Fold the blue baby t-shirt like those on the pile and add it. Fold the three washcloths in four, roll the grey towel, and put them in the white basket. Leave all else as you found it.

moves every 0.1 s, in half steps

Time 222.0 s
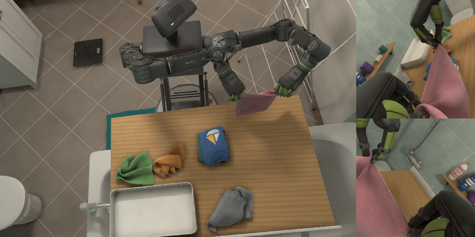C567 R530777384509599488558485420000t515546624i522553626m505544622r487547622l472549609e434733395 L576776388485598487575520564000t518458623i520441625m502449627r487452622l473451610e591775466

hold
hold
hold
hold
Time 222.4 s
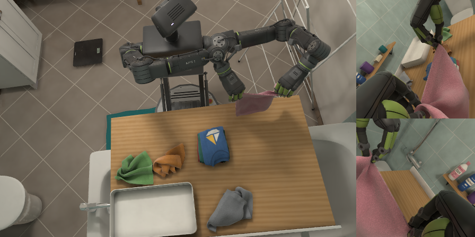C567 R530777384509599488558485420000t515546624i522553626m505544622r487547622l472549609e434733395 L576776388485598487575520564000t518458623i520441625m502449627r487452622l473451610e591775466

hold
hold
L496498500
R492498498 L493498496 B501500503
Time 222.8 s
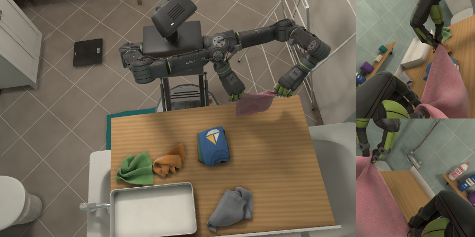C567 R530777384509599488558485420000t515546624i522553626m505544622r487547622l472549609e434733395 L576776388485598487575520564000t518458623i520441625m502449627r487452622l473451610e591775466

R488498496502502501500 L490498493500502500500 B502499507
R485498494502504501500 L488496489500504500500 B502499510
R480498491500506500500 L483496484500506500500 B503500512
R477498492500506500500 L481498481500506500500 B504500515
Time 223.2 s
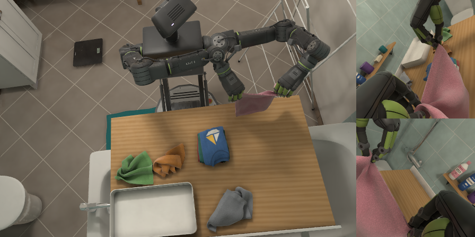C567 R529777384508599488558485420000t515546624i522553626m505544622r487547622l472549609e434732393 L576775388485598487575520563000t518458623i520441625m502449627r487452622l473451610e591775466

R480498491500508500500 L480500478500508500500 B504500518
R476498489500508500500 L477498476500508500500 B504500520
R473498490500508500500 L475496475500508500500 B505499521
R472498489500510500500 L475496475499508497500 B505499521
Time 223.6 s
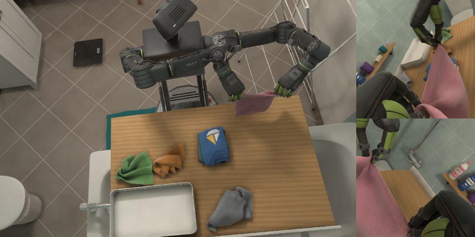C567 R529777384508599488558485420000t515546624i522553626m505544622r487547622l472549609e435732389 L576776388484598487575520564000t518458623i520441625m502449627r487452622l473451610e592777464

R470498488500510500500 L473496474499510497500 B505500522
R473498490500508500500 L475498475500510500500 B505500522
R477498492500508500500 L478498477500508500500 B505499521
R477498492500508500500 L478498477500508500500 B505499519
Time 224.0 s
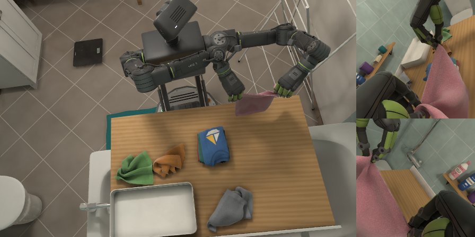C567 R529777384508599488558485420000t515546624i522553626m505544622r487547622l472549609e436731384 L576776388485598487575520563000t518458623i520441625m502449627r487452622l473451610e592779463

R477498492500506500500 L477496479500506500500 B504500517
R479498493500506500500 L482496483500506500500 B503500514
R484496496500506500500 L485496490 B503500512
R487496500 L488496493498504499500 B502500509
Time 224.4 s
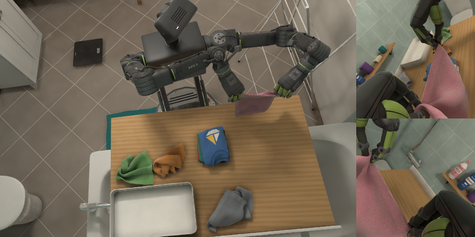C567 R529777384508599488558485420000t515546624i522553626m505544622r487547622l472549609e438730381 L576776388485598487575520564000t518458623i520441625m502449627r487452622l473451610e593780462

L491498495 B501500505
R495498502
L497496501
hold
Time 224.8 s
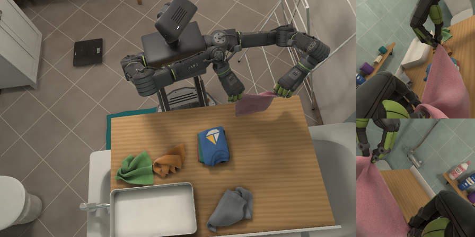C567 R529777384508599488558486420000t515546624i522553626m505544622r487547622l472549609e438730380 L576776388485598487575520563000t518458623i520441625m502449627r487452622l473451610e593781462

hold
hold
hold
hold
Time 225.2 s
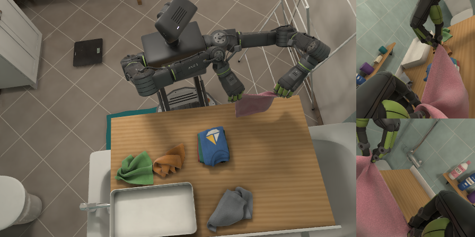C567 R529777384508599488558486420000t515546624i522553626m505544622r487547622l472549609e438730380 L576776387485598487575520563000t518458623i520441625m502449627r487452622l473451610e593781461

hold
hold
hold
R507508499498500499500 L507508499
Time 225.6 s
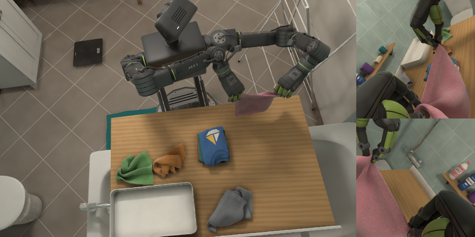C567 R529777384508599488558486420000t515546624i522553626m505544622r487547622l472549609e438730380 L576776387485598487575520563000t518458623i520441625m502449627r487452622l473451610e593781461

R517520498497500496500 L517520498
R522526498496500495500 L522524498
R520526497 L520524497
R516524495497498496500 L517522493
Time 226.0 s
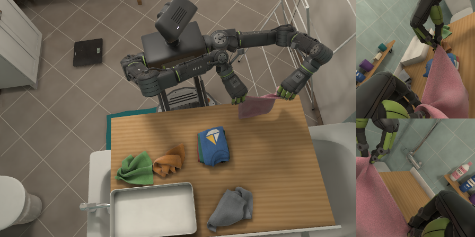C567 R534782383510598486558483420000t515546624i522553626m505544622r487547622l472549609e442732380 L580781387485598487575520563000t518458623i520441625m502449627r487452622l473451610e593781463

R514524491496498495500 L515522490
R511524488 L509522487501498498500
R510524485498502499500 L509524484
R508526481 L508524481502500496500
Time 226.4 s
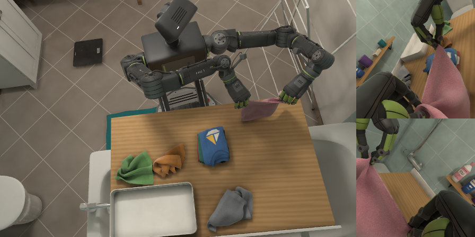C567 R537788380511598484558480421000t515546624i522553626m505544622r487547622l472549609e444736379 L583787383485598487575520564000t518458623i520441625m502449627r487452622l473451610e593782462

R506526480500502500500e513526489 L504524480
R505526478e512534482 L502524479
R503524477501502498500e509534482 L503524477501500498500
R502524479e509536482 L502522479502500496500
